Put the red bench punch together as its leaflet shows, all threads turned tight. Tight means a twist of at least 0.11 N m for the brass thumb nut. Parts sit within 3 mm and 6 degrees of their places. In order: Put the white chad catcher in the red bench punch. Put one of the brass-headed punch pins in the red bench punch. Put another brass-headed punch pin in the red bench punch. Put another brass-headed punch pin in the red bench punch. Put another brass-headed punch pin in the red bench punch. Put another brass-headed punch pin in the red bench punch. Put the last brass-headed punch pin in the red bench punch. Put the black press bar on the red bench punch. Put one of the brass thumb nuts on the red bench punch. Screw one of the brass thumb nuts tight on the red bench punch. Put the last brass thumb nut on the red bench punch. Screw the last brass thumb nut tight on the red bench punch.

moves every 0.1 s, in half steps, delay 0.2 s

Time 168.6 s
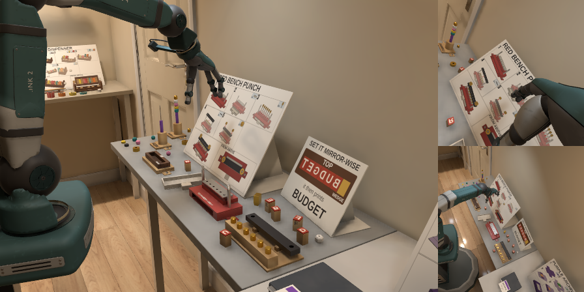C518 R481558531500600500567500574096t515488623i521606624m504606625e406488443

hold
R500496500
R500488500e500488500
R500476500e500474500
R500464500e500462500
R500456500e500458500
R500446500e498456499
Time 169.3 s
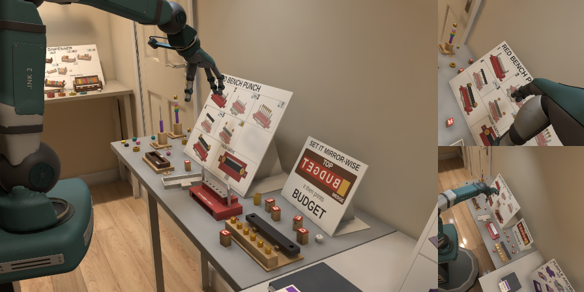C518 R481555531500600500567500574096t515488623i521606624m504606625e405485443

R500446500e499456497
R500452500e498456499
R500456500e500456500
R500456500e500456500
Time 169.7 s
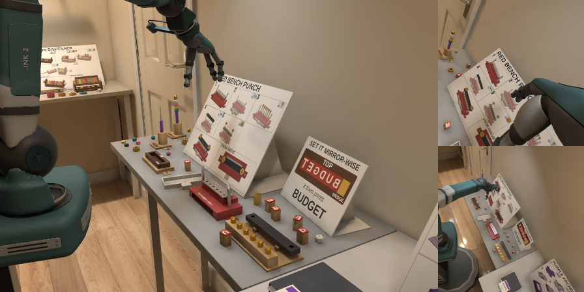C518 R481545531500600500567500574096t515488623i521606624m504606625e405476443

R500458500e500456500
R500458500e500456500
R500458500e500456500
R501456498e500456500
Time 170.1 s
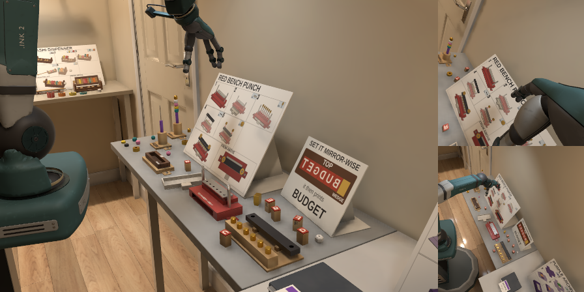C518 R481536531500600500567500574096t515488623i521606624m504606625e405467443

R501456498e500456500
R500456500e500456500
R500458500e500456500
R500456500e500456500
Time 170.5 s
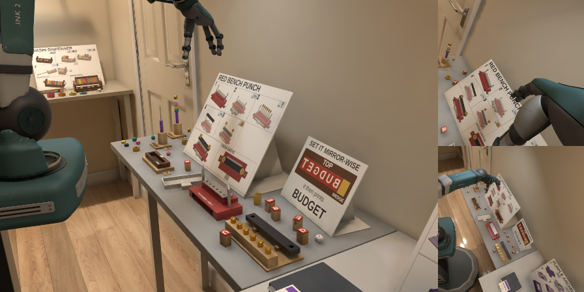C518 R481527531500600500567500574096t515488623i521606624m504606625e405458443

R500458500e500456500
R500458500e500456500
R500464500e500456500
R500472500e502460501
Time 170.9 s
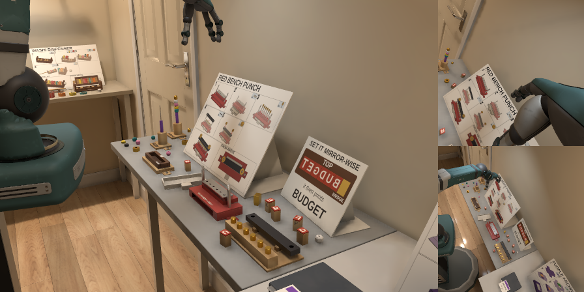C518 R481518531500600500567500574096t515488623i521606624m504606625e405449443

R500486500e502476501
hold
hold
hold
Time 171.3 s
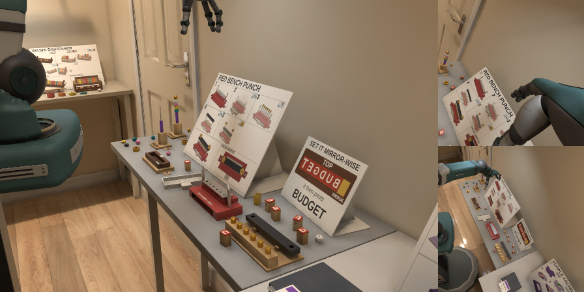C518 R481512531500600500567500574096t515488623i521606624m504606625e406442443

hold
R497498501
R490504509503496497500
R478512520506494494500
R464520536512488489500
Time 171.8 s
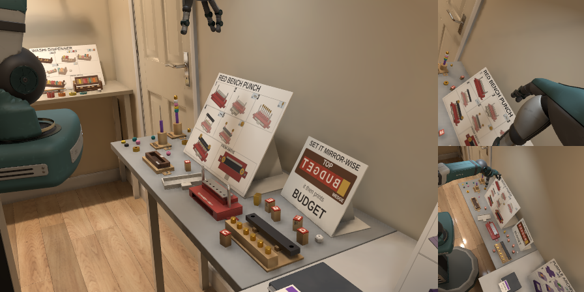C518 R481512531500600500567500574096t515488623i521606624m504606625e406442443

R450528550517484487500
R439532559521482484500
R433534563522480485500
R429532564524480485500
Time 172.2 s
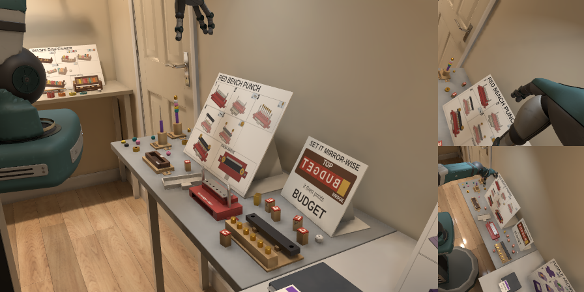C518 R475516538507599508561490579096t515488623i521606624m504606625e404442443

R427532561526480488500
R424532560526480488500
R422530559526480488500
R420528559527480488500
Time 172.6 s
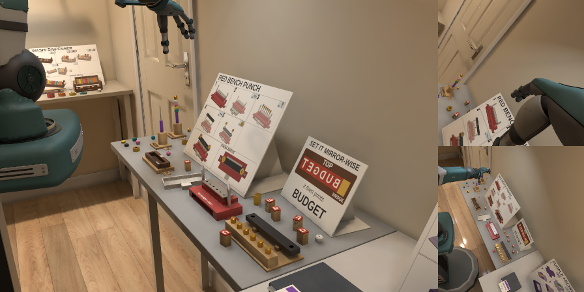C518 R462523551515596525548471583096t515488623i521606624m504606625e403442444

R418526558527480488500
R417526555527480490500
R416526553528480493500
R417522549527482495500
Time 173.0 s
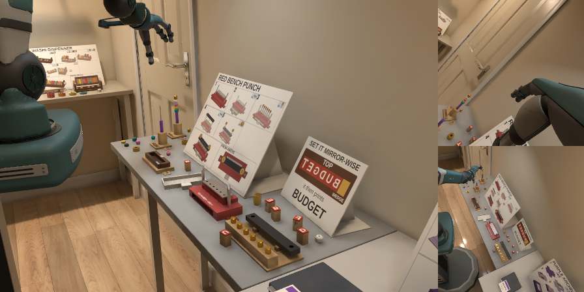C518 R446528564518588544532452582096t515488623i521606624m504606625e404443450

R423520545525482494500
R439514536518486496500
R458510523513490498500
R477504511
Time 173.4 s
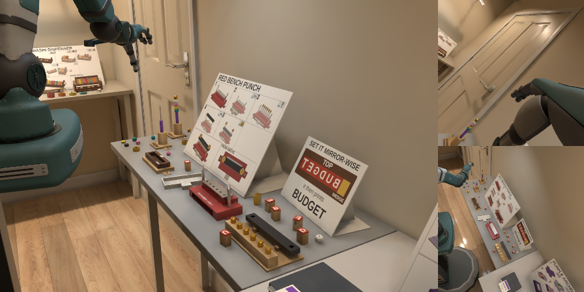C518 R431532574516577562519436575096t515488623i521606624m504606625e405445461

hold
hold
hold
hold
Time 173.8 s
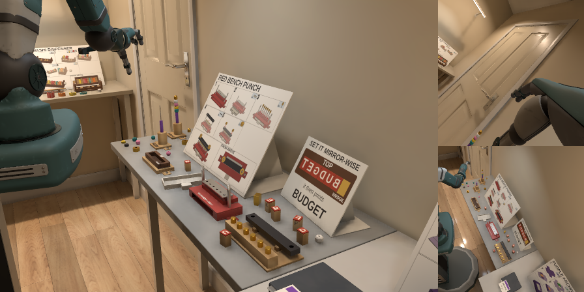C518 R425533577514573567516432572096t515488623i521606624m504606625e405447466

B500500496
B499500489
B498500479
B496500470
R502500501 B496500462
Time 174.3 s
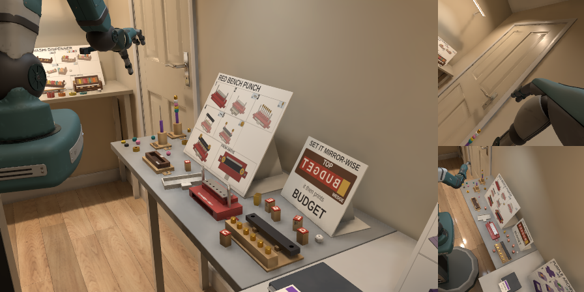C518 R427533577515573566517432571096t515488623i521606624m504606625e405447465

B495500455
R502500499 B494500448
B493500441
R500498498500500498500 B493500434
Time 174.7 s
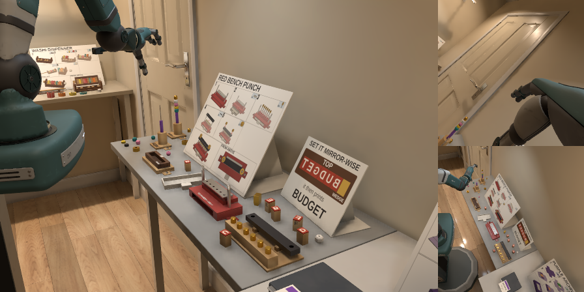C518 R442533571523573564525432569096t515488623i521606624m504606625e407447463

B492501428
R502500498500500500500 B492501424
B491501421
B491501418
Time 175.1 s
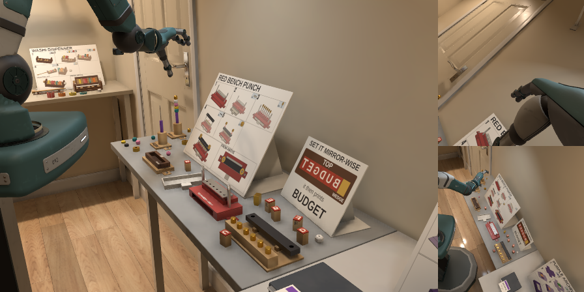C518 R465533556535573558537432563096t515488623i521606624m504606625e409447458

B490501415
B490501413
B490501413
B491501412
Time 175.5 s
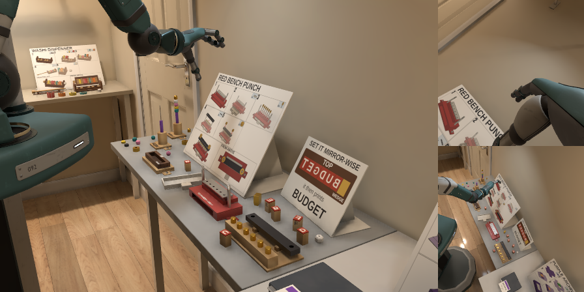C518 R488533533548573548551432552096t515488623i521606624m504606625e411447450

B491501414
B491501416
B491501419
B491501422
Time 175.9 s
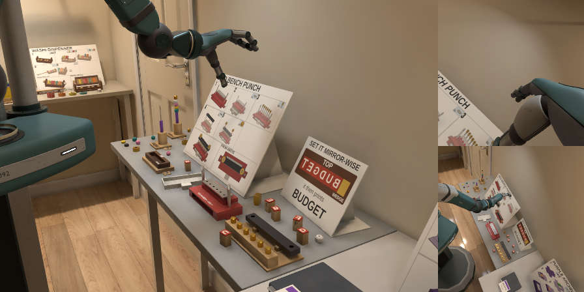C518 R506533503558573535563432538096t515488623i521606624m504606625e411447443

B492501427
B493501432
B493501438
B494501444
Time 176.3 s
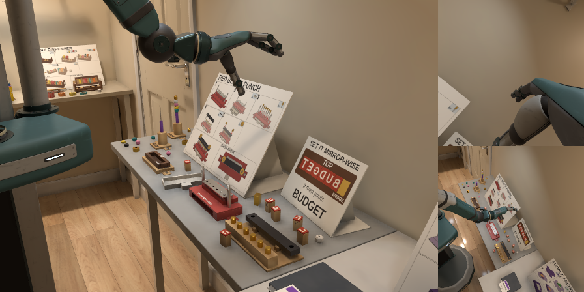C518 R515533475565573521569432523096t515488623i521606624m504606625e409447436

B495501451
R500500500 B496501459
B496500467
B497500475
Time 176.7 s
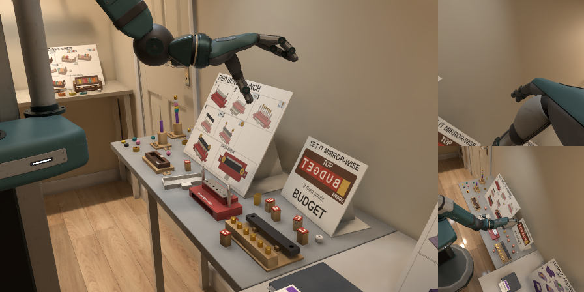C518 R518533453567573511572432512096t515488623i521606624m504606625e406447431

R500500503 B498500483
R500500503
B497500498
B490500500
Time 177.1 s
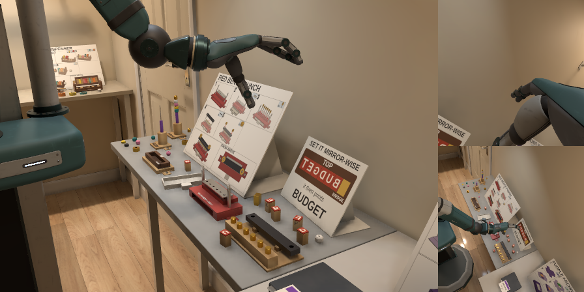C518 R518533445568573507573432507096t515488623i521606624m504606625e405447429

B481500499
B472500499
B463500500
B455500500
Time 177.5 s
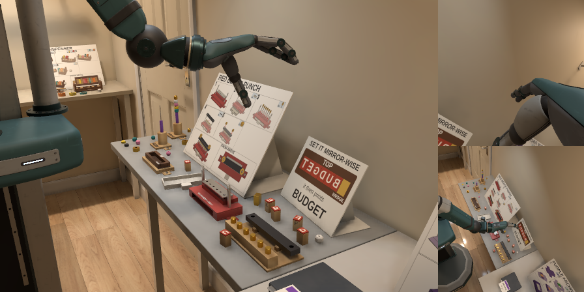C518 R515533448568573507573432507096t515488623i521606624m504606625e403447432

B448500499
B442500497
B437500496
B432500496
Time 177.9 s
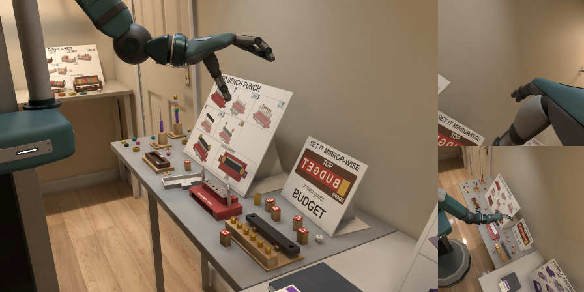C518 R505533464568573506573432507096t515488623i521606624m504606625e394447447

B429501495
B427501495
B426500496
B425500498
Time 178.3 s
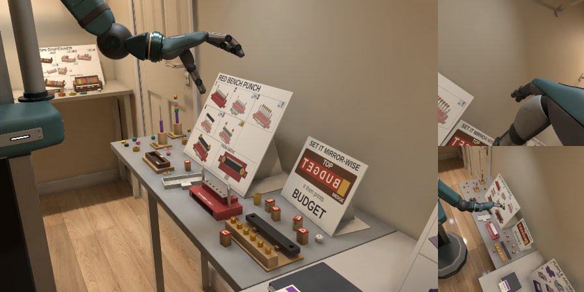C518 R491533486568573505573432506096t515488623i521606624m504606625e380447470

B427500495
B429501495
B433500495
B438500497
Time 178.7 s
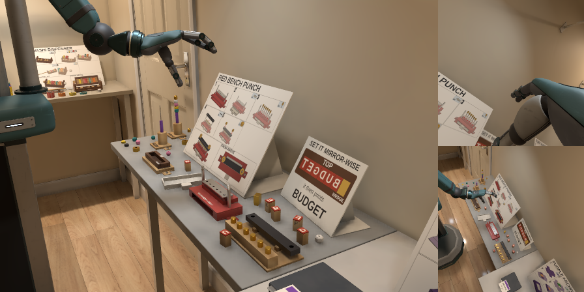C518 R476533511568573504573432505096t515488623i521606624m504606625e365447496

B444500497
B450500496
B457500497
B465500498
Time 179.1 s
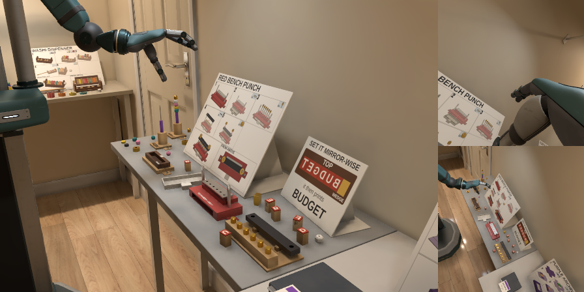C518 R464533531568573504573432504096t515488623i521606624m504606625e352447519

R501500498 B474500498
B483500498
B492500499
hold
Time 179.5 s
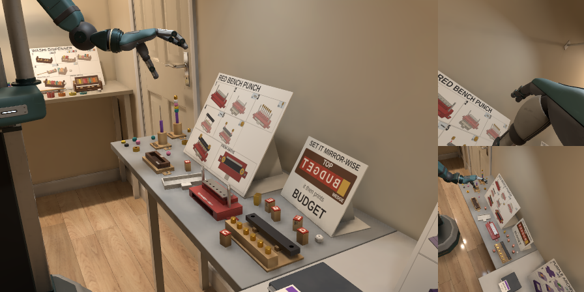C518 R457533542568573503573432504096t515488623i521606624m504606625e344447532

hold
hold
hold
B500500500
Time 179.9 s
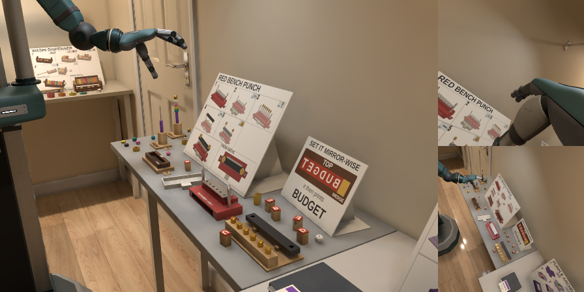C518 R457533543568573503573432504096t515488623i521606624m504606625e344447533

E512500
E535499
E568498
E601497
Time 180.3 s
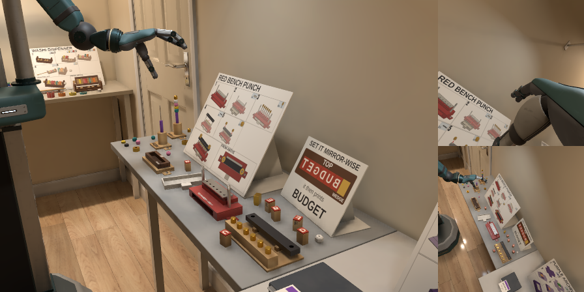C518 R457533543568573503573432504096t515488623i521606624m504606625e344447533

E629497
E648497
E656497
E652496
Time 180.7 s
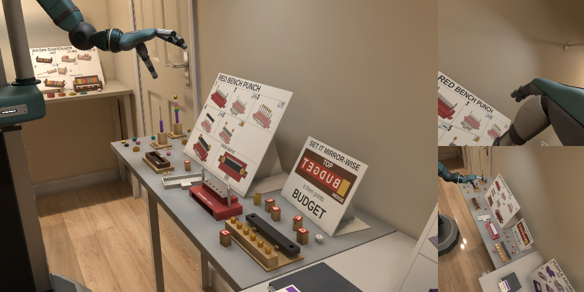C518 R457533543568573503573432504096t515488623i521606624m504606625e344447533

E636497
E609497
E574498
hold
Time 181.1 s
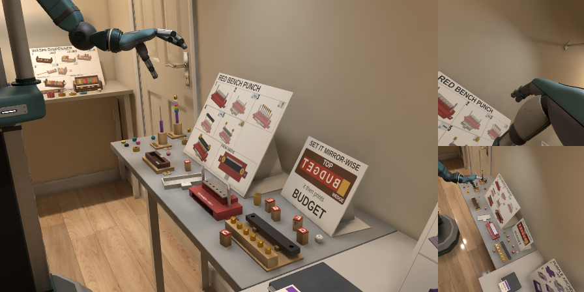C518 R457533543568573503573432504096t515488623i521606624m504606625e344447533

hold
hold
hold
hold
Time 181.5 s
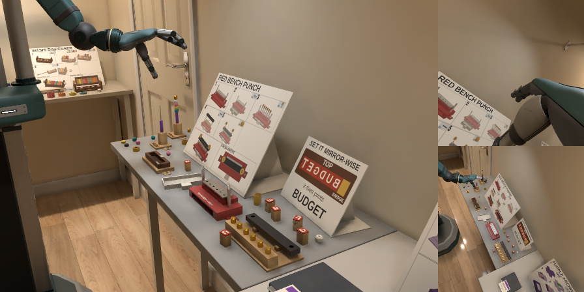C518 R457533543568573503573432504096t515488623i521606624m504606625e344447533

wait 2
Rm500499500
Ri498500500m500485500
Ri496500500m500453485
Ri495500500m501444465
Ri496500500m502456453
Rm502481463
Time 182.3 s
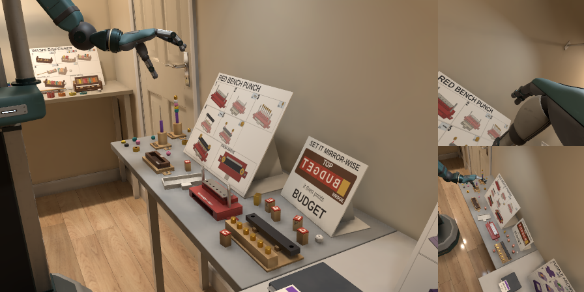C518 R457533543568573503573432504094t515488623i519606624m504588624e344447533

hold
hold
Rm500499498
R499508496t500511501i500483501
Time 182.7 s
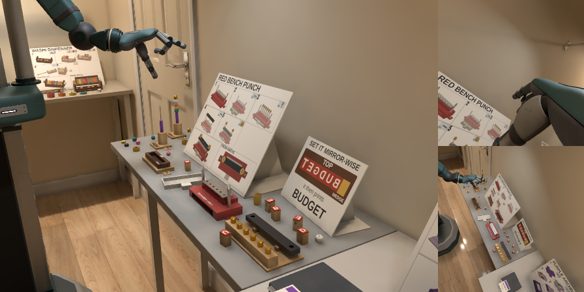C518 R457533543568573503573432504072t515488623i516605624m506544576e344447533

R499522487500502500500
R500542477500504500500t500514501i500485501
R502564465500506500500t500512500i500488500
R500580456500508500500t500513500i500487500
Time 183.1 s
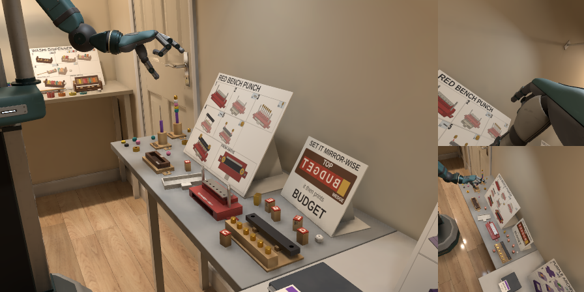C518 R457535542568573503573432503056t515496624i516592625m506543574e345447533

R499590452500510500500t500512500
R500592450500510500500t500511500
R500594450500510500500t500504500i500495500
R500592450500510500500t501516498i501482497m500500497
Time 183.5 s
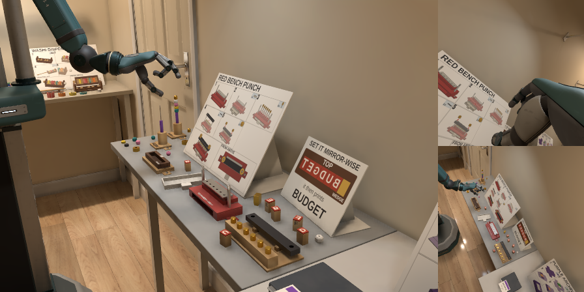C518 R457550534568573499573432499035t515510624i516577625m506543574e358454531

R500592450500510500500t500503500i499500500m500501500
R500592448500510500500t501513498i501491498m500500499
R500592448500510500500t499495501i499510502m500500502
R500590450500510500500m500500501
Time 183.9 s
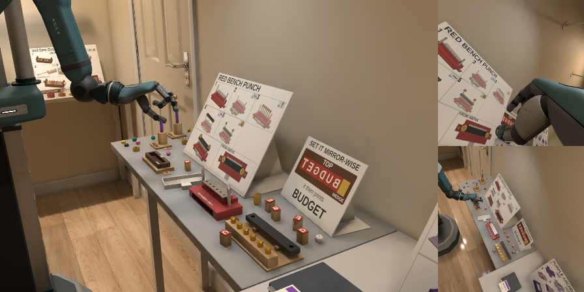C518 R457570524568573495573432494017t516523624i516566624m506543573e373466527

R498586454500510500500i499508501
R498570462498508499500t500497500
R498550470
R499530481500504500500
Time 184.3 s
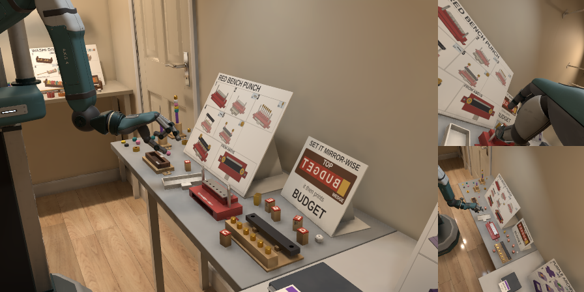C518 R457588514567573490573432489025t515519625i515575626m506544574e385482521

hold
hold
hold
hold
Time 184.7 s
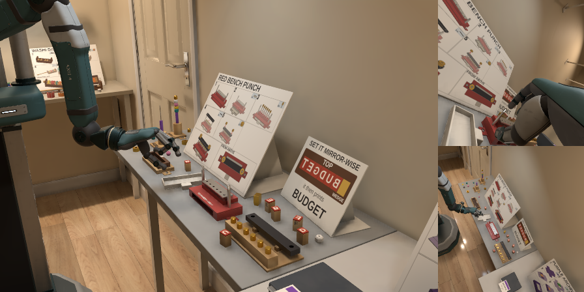C518 R457596510567573488572432487026t515518624i515575625m506544574e388489518

R504502501496498505500
R506504502492498512500
R512506501490496520500
R516508501488494528500
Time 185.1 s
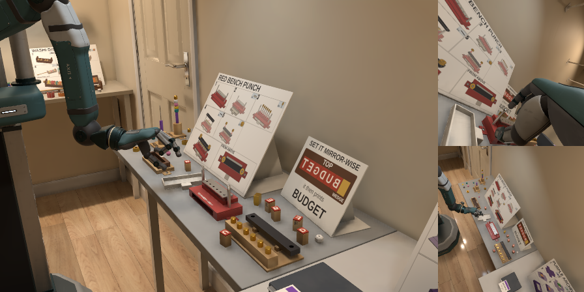C518 R457596510565575487574433489026t515518624i515575625m506544574e388489518

R518510501485492531500
R518508503484490533500
R518510503484488533500
R518510503484488533500
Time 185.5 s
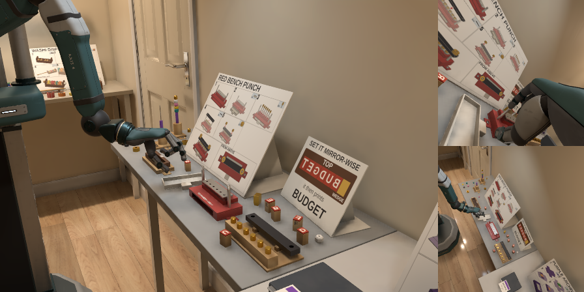C518 R460599510551584482585448498026t515518624i515576625m506544574e386484519

R518512503486488534500
R518510501487486532500
R518512501487486532500
R520512504487484532500
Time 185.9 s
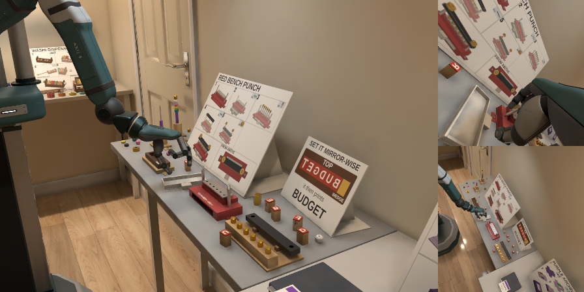C518 R463601510532592477595470510026t515518624i515576625m506544574e384480521

R518512503489484530500
R516514502490484528500
R512522501495490519500
R506528502497494510500
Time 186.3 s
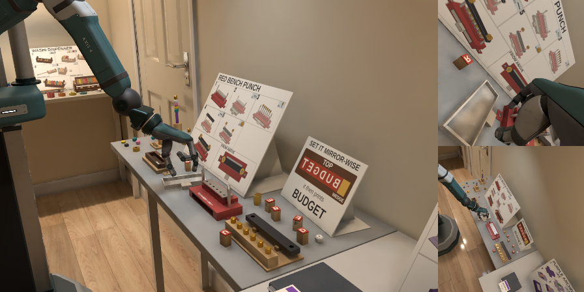C518 R466604510514595471597492523026t515518624i515576625m506544574e384481522

R501522502499498504500
hold
R500500500500500500500
hold
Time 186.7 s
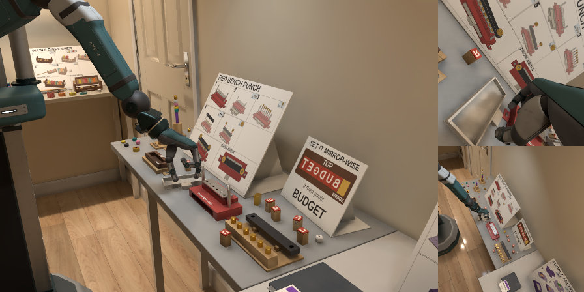C518 R467609510509595469596500527026t515518624i515576625m506544574e387485522

R500502500
R500512500
R501524498
R501528498
R501524498
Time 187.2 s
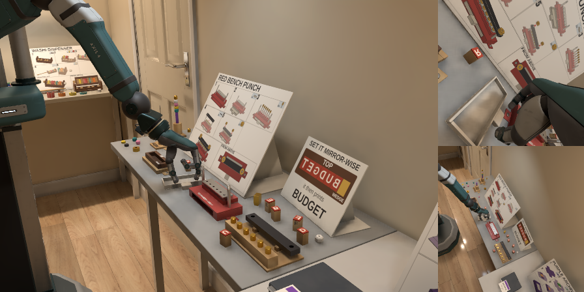C518 R467610510509595469596500527026t515518624i515576625m506544574e387486522

R498514499
hold
hold
Rt500506500i500495500
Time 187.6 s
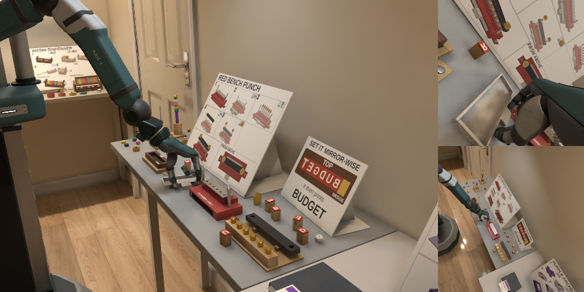C518 R468614510509595469596500527026t515518624i515576625m506544574e389489521

hold
Ri500495500
R500500500t500504500i500495500
Rt500504500i500495500
Rt500504500i500495500
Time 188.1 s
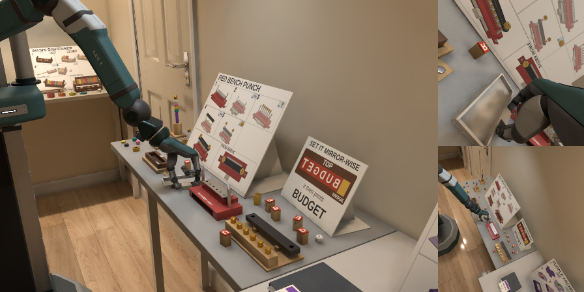C518 R467614510509595469596500527019t515523624i515571625m506544574e389489521

Rt500504500i500495500
Rt500501500i500499500
Rm500500499
Ri500499499
Rm500500498
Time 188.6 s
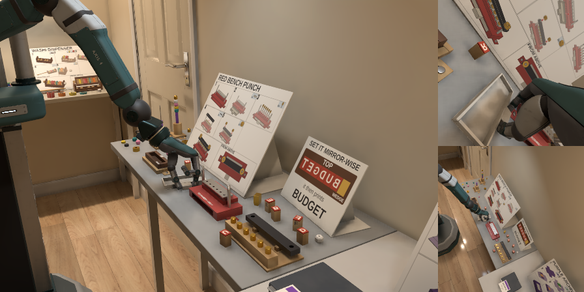C518 R468614510509595469596500527014t515526625i515567626m506544574e389489521

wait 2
R499488504
R498476508502500501500
R497468510
R497470512502500501500
R496470515502500501500
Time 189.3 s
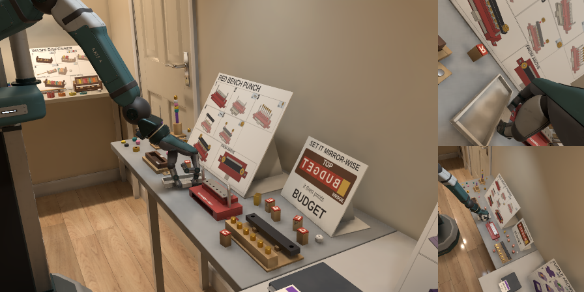C518 R467612511508595469596500527014t515526625i515567625m506544572e388487522

R495470517504500501500
R495472519
R493476523504500501500
R493478525504500501500
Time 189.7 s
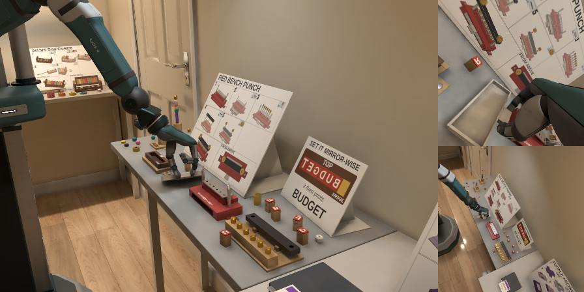C518 R467606514508595471596500527014t515526625i515567625m506544572e385482524

R492480527504500501500
R493482525504500501500
R493488523504500501500
R496492515
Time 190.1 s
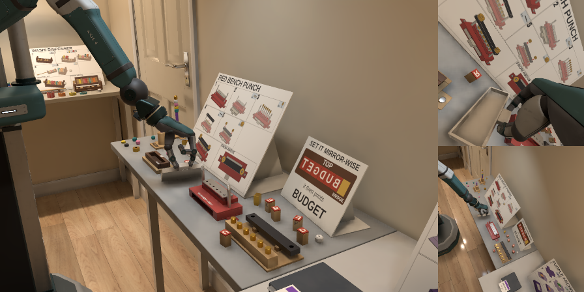C518 R465601519508596473596500527014t515526625i515567625m506544572e383478526

R498496508502500501500
hold
hold
Rt500503499i500498500
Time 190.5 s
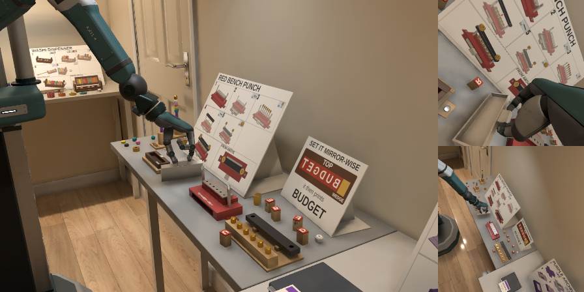C518 R464600522507597475596500526014t515526625i515567625m506544572e382477527

Rt501507498i501493499m500500499
Rt501512497i502488497m500500497
R500498500t501514496i502486496m500500497
R500482500i502486496m500500497
